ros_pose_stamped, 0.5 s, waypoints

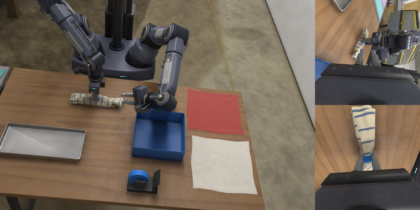R 395 -54 49, 0 0 -100, -100 0 0, 23. L 516 94 180, -43 -76 -48, -48 -26 84, 20. Base. Camera 1541 139 1248, -68 7 -73, -3 99 12
right_pose: {position: {x: 0.3950, y: -0.0538, z: 0.0490}, orientation: {x: 0.707, y: -0.707, z: -0.002, w: 0.000}}
right_gripper: {position: 0.0231}
left_pose: {position: {x: 0.5159, y: 0.0939, z: 0.1803}, orientation: {x: 0.792, y: -0.337, z: -0.057, w: 0.506}}
left_gripper: {position: 0.0201}
base: {forward: 0.0000, left: 0.0000, turn_left: 0.000}

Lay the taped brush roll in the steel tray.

right_pose: {position: {x: 0.3949, y: -0.0540, z: 0.0495}, orientation: {x: 0.708, y: -0.707, z: 0.000, w: 0.001}}
right_gripper: {position: 0.0172}
left_pose: {position: {x: 0.5159, y: 0.0937, z: 0.1802}, orientation: {x: 0.792, y: -0.337, z: -0.056, w: 0.506}}
base: {forward: 0.0000, left: 0.0000, turn_left: 0.001}
